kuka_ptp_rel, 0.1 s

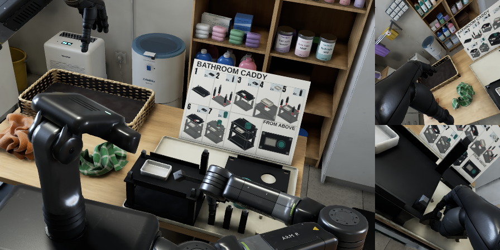R joints 85 57 -97 125 43 -73 81, 442 -205 76, 0 0 -100, 100 -5 0, 6, tips 15 31 125, 16 59 126, 7 44 73, -10 40 66, -21 39 59. L joints 129 28 -74 74 85 -105 45, 489 153 524, 0 0 -100, -100 0 0, 96, tips 15 12 123, 21 -106 124, 4 -106 125, -13 -107 122, -28 -104 102. Torso joints 312. Base. Camera -421 -273 996, 79 15 -59, 23 -97 6

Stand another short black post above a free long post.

R: GRIP(0.0)
R: SET_thumb({thumb_x 0.7, thumb_y 4.5, thumb_z -3.7})
R: SET_index({index_x 0.9, index_y -4.0, index_z -3.6})
